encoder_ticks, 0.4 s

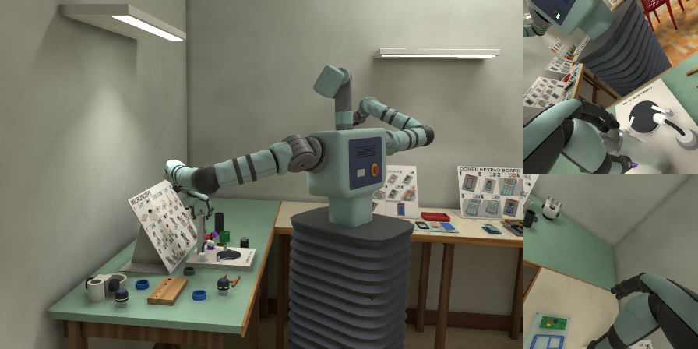R joints -49 82 81 119 128 -93 37, 303 -477 424, 0 0 -100, 100 6 0, 81, tips 13 -10 103, 18 89 104, 3 90 105. L joints 49 62 -41 79 149 -118 -60, 444 316 172, 0 0 -100, 54 84 0, 36, tips 12 -14 104, 23 -62 105, 5 -63 105. Torso joints 278. Base. Camera -828 1377 631, 66 -73 -17, -74 -67 2
1485,2979,2966,3401,3505,991,2473,81,13,-10,103,18,89,104,3,90,105,2600,2755,1578,2952,3748,704,1364,36,12,-14,104,23,-62,105,5,-63,105,278,0,0,2048

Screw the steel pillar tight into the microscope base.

1485,2980,2965,3400,3504,992,2472,81,13,-10,103,18,89,104,3,90,105,2419,2865,1694,3143,3512,1157,1627,39,13,-13,104,21,-65,105,6,-65,105,278,0,0,2048
